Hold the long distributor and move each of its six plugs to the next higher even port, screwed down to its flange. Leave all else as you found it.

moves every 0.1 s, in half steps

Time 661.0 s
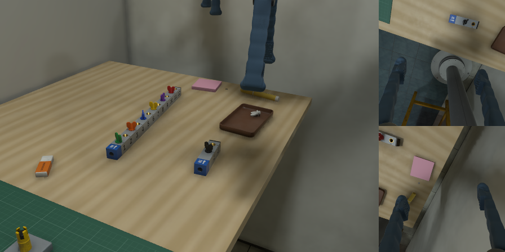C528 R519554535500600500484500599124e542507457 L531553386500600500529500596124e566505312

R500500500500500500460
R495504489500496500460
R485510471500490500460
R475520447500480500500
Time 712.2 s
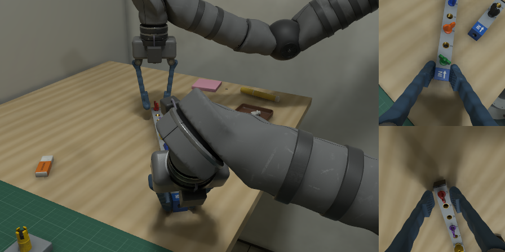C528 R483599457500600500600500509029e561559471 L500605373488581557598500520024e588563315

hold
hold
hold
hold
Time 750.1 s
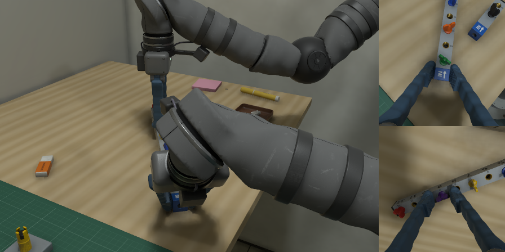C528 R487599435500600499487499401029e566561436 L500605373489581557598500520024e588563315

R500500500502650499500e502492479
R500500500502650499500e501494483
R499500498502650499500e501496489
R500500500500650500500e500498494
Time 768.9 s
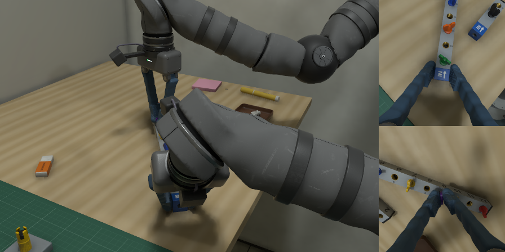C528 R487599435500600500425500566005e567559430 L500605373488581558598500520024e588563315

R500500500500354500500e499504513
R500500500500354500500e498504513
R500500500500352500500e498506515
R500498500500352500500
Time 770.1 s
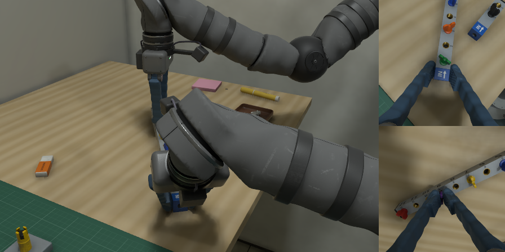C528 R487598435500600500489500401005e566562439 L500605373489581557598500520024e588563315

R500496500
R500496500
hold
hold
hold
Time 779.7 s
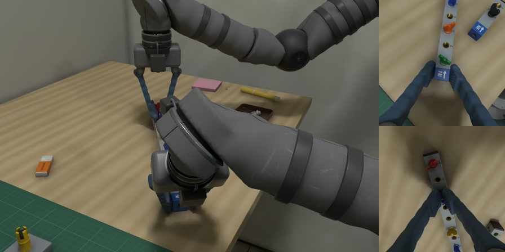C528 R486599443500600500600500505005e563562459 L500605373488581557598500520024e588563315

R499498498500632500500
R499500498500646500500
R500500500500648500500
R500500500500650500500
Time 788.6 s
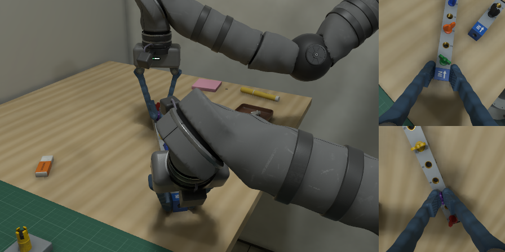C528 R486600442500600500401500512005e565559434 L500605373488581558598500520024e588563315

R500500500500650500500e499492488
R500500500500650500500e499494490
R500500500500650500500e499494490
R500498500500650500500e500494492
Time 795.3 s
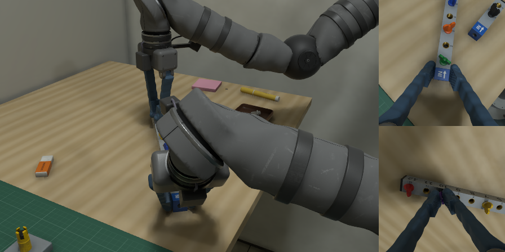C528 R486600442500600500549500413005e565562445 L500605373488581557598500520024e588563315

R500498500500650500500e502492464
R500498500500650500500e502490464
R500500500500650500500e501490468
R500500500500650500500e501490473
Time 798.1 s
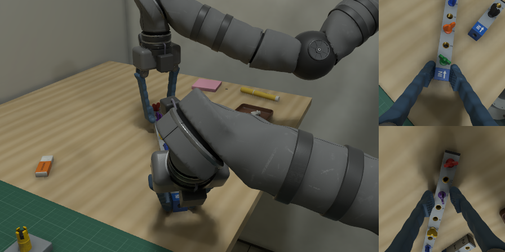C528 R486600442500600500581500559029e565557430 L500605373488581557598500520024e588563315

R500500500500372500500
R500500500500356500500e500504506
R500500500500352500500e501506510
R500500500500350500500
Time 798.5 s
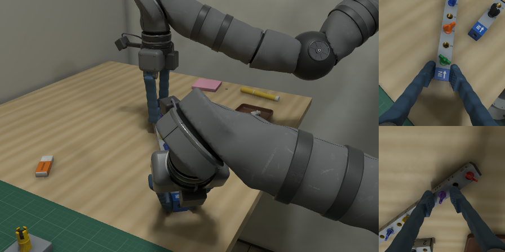C528 R486600442500600500520500598029e565558430 L500605373488581557598500520024e588563315

R500500500500350500500
R500500500500350500500
R500500500500350500500e499504511
R500500500500350500500e499506513
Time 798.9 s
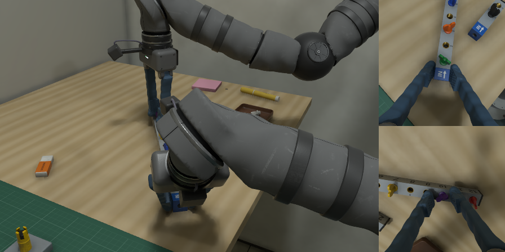C528 R486600442500600500440500580029e565558431 L500605373488581557598500520024e588563315

R500500500500350500500e498506515
R500500500500350500500e499506513
R500500500500350500500e498506515
R501500502500358500500
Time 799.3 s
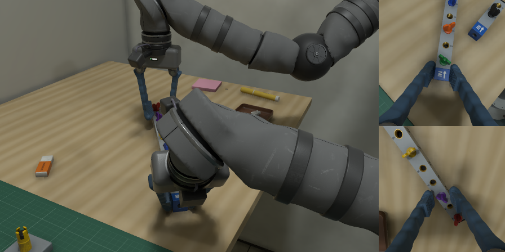C528 R486600442500600500400500509029e565559434 L500605373488581557598500520024e588563315

R500500500500396500500
R500500500500440500500
hold
R500500500500494500471
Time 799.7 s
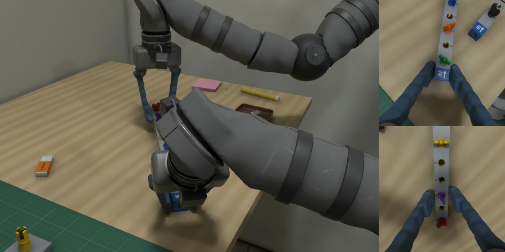C528 R486600442500600500407500464029e565560435 L500605373488581557598500520024e588563315

hold
hold
hold
hold
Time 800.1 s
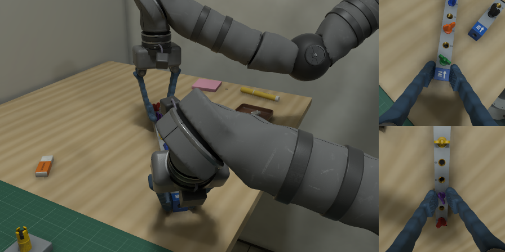C528 R486600442500600500407500464006e565560435 L500605373488581557598500520024e588563315

hold
hold
hold
R500500500500542500500
R500500500500582500500
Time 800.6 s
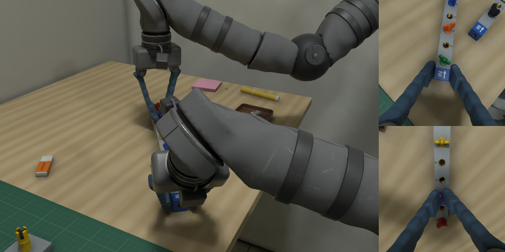C528 R486600442500600500406500467004e565560435 L500605373488581557598500520024e588563315

R500500500500616500500
R500500500500626500500e499496490
R500500500500630500500e500496494
R500500500500632500500e500496494
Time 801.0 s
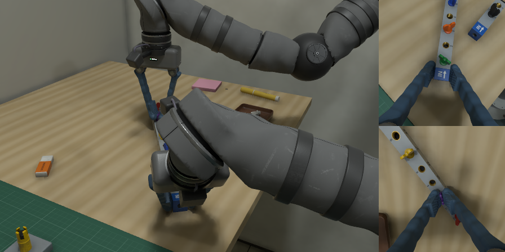C528 R486600442500600500405500532004e565559433 L500605373488581557598500520024e588563315

R500500500500632500500e500496492
R500500500500632500500e500496492
R500500500500632500500e500496492
R500500500500632500500e500496492
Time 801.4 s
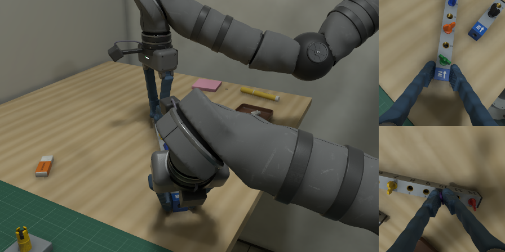C528 R486600442500600500452500588004e565558431 L500605373488581557598500520024e588563315

R500500500500632500500e500496494
R500500500500628500500
R500500500500608500500
R500500500500582500500
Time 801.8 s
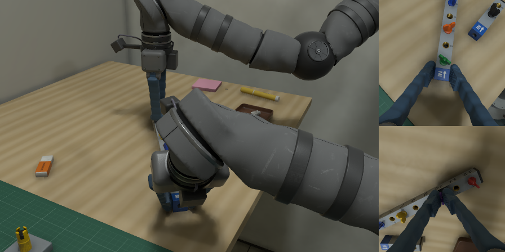C528 R486600442500600500520500598004e565558430 L500605373488581557598500520024e588563315

R500500500500550500500
R500500500500526500500
hold
hold
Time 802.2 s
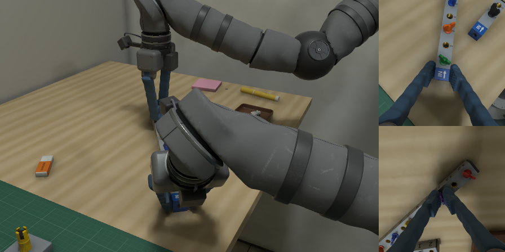C528 R486600442500600500540500592005e565557430 L500605373489581557598500520024e588563315

hold
R502500499500504500523
hold
hold
hold
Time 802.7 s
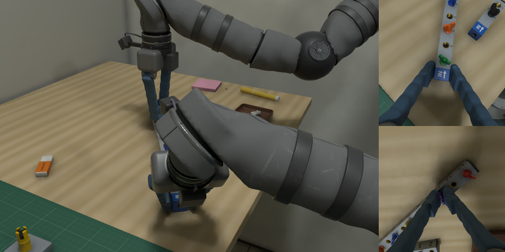C528 R486600442500600500540500592015e565557430 L500605373489581558598500519024e588563315

hold
hold
hold
hold
R498480501500490500500
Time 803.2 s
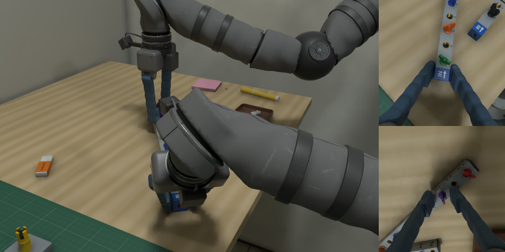C528 R486600442500600500541500591029e565557430 L500605373489581558598500519024e588563315

R499462496500480500500
R503450480500468500500
R509454458500460500500
R514470438500456500500
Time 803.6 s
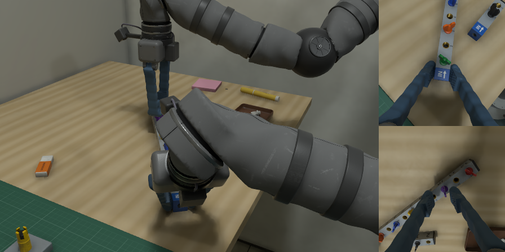C528 R486594440500600500528500596029e565555427 L500605373489581558598500519024e588563315

R516484425500454500500e515498471
R516494418500456500500e515512487
R518502418499456498500e513520502
R515520429499456498500e514522506
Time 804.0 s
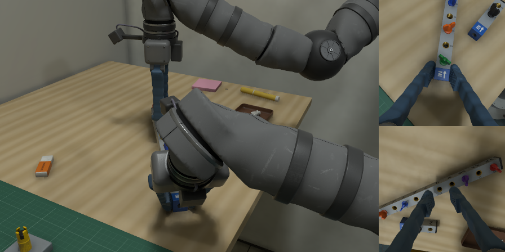C528 R489592428499600501503500600029e567556423 L500605373489581558598500519024e588563315

R511538445499458498500
R508550469500468500500
R504546484498480501500
R501530496498490501500
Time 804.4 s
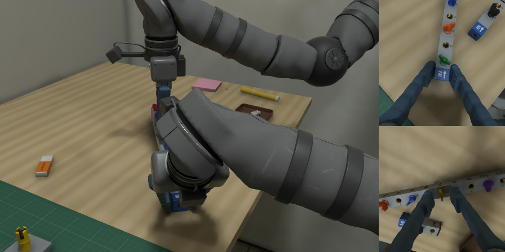C528 R490598420500600501483499599029e569559424 L500605373489581558598500519024e588563315

hold
R498504501
R500502500500500500471
hold
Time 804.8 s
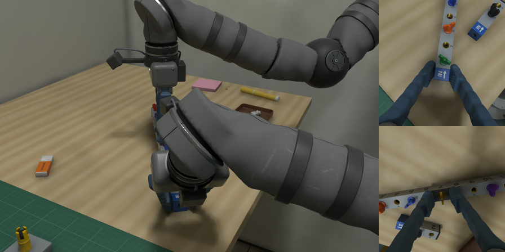C528 R490600420500600500481500598029e570559424 L500605373489581558598500519024e588563315

hold
hold
hold
hold
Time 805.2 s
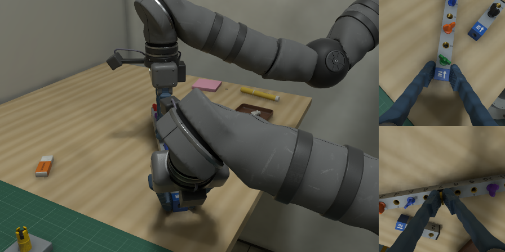C528 R490600420500600500482500598005e570560424 L500605373489581558598500519024e588563315

R500498500
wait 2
R500498500500456500500
R500498500500412500500e498506513
R500498500500374500500e497508520
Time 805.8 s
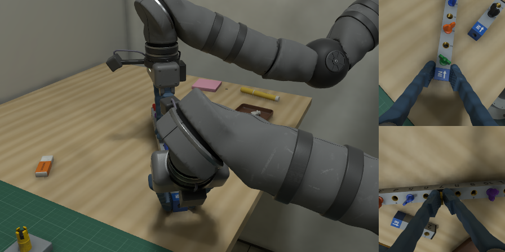C528 R490600420500600500464500593005e570560425 L500605373489581557598500519024e588563315

R500498500500362500500e496508522
R500498500500358500500e496508522
R500498500500356500500e494508524
R500498500500356500500e493508527
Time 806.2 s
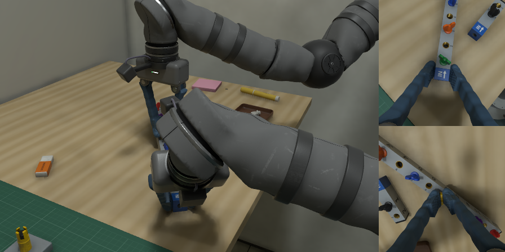C528 R490600420500600500409500542005e569561428 L500605373488581558598500520024e588563315

R500498500500356500500e492508531
R500498500500358500500e491508534
R500498500500358500500e490506538
R500498500500358500500e489506543
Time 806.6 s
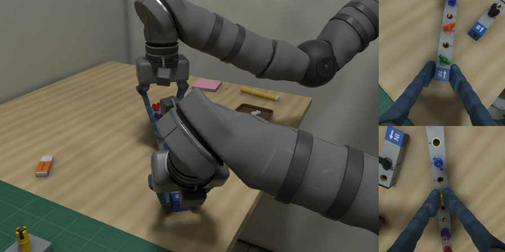C528 R490600420500600500407500464005e568563434 L500605373488581558598500520024e588563315

R500498500499358498500e486504548
R500498500499356498500e485502550
R500498500499356498500e486500552
R500498500498358501500e486500554
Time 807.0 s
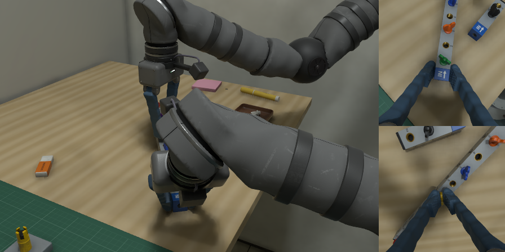C528 R490600420500600501461501408005e566563441 L500605373488581558598500520024e588563315

R500500500498358501500
R500498500498358501500
R500498500500358500500
R500498500500358500500
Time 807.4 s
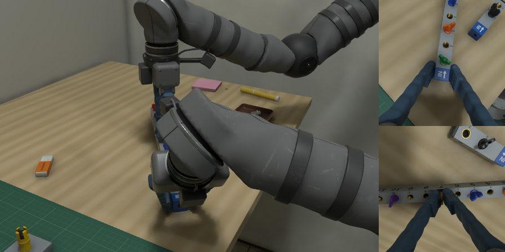C528 R490600420500600500539500408005e564562449 L500605373488581557598500520024e588563315

R501498502500358500500
R501498502500358500500
R501498502500358500500
R500498500500358500500
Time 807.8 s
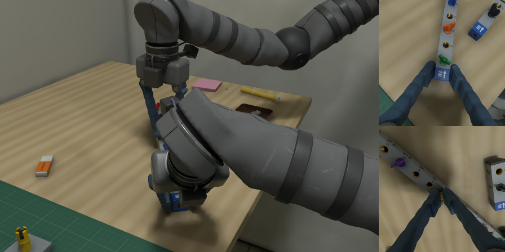C528 R490600420500600500593500463005e561560456 L500605373488581557598500520024e588563315

R500498500499358498500e490488524
R500498500499358498500e491488519
R500498500500358500500
R500498500500356500500
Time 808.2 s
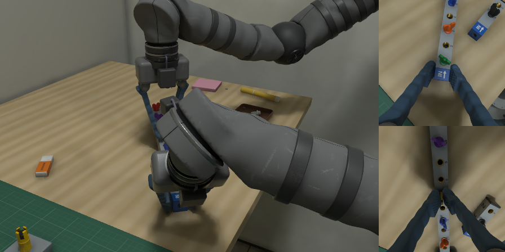C528 R490600420500600500591500540005e560558460 L500605373489581557598500520024e588563315

R500498500500364500523
R500498500500402500500
R500498500500446500500
hold
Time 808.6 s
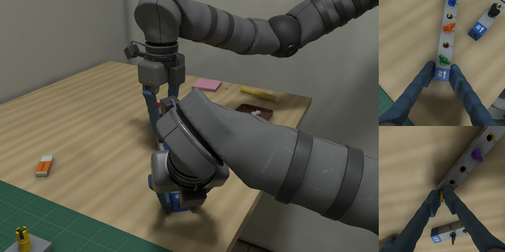C528 R490600420500600500551500586017e558556465 L500605373488581557598500520024e588563315

hold
hold
R501502502500508500500
R500500500500546500500
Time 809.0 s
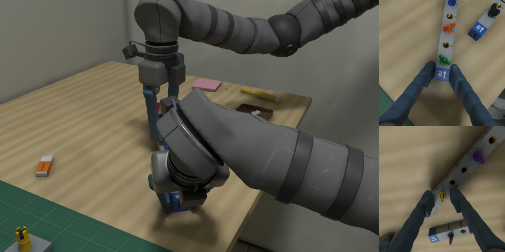C528 R490600420500600500550500587029e558555465 L500605373488581557598500520024e588563315

R502500499500592500500
R502500499500628500500
R502502499500644500500
R500500500500648500500
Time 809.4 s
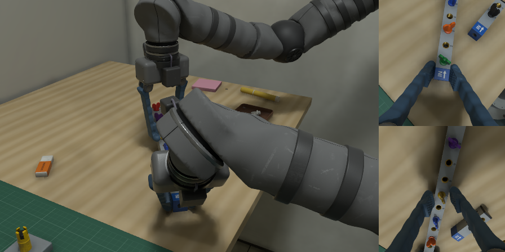C528 R490600420500600500589500545029e560558461 L500605373488581557598500520024e588563315

R500500500502648499500
R500500500502650499500
R500500500502650499500
R500502500502650499500
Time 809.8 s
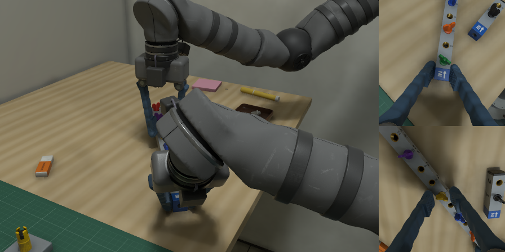C528 R490599420500600500593500463029e562561453 L500605373488581557598500520024e588563315

R500502500502650499500e515512452
R500500500502648499500e515508452
R500500500502648501500e517506449
R500500500502648501500e518504445
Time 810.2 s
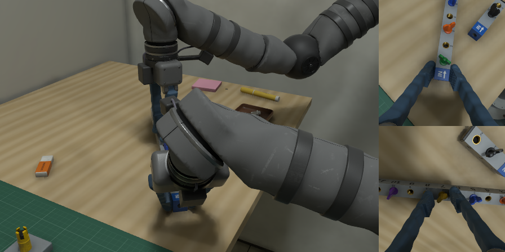C528 R490600420500600499535499406029e565563445 L500605373488581557598500520024e588563315

R501500498502650501500e518502445
R500500500502650499500e516498446
R500500500500650500500e514496448
R500500500500650500500e511492451
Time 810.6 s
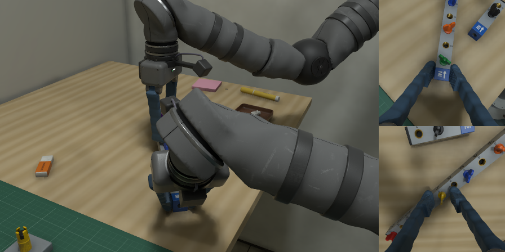C528 R490600420500600499454500411029e567563436 L500605373488581557598500520024e588563315

R500500500502650499500e510492456
R500500500502650499500e509490460
R500500500502650499500e507490465
R500500500502650499500e506492471
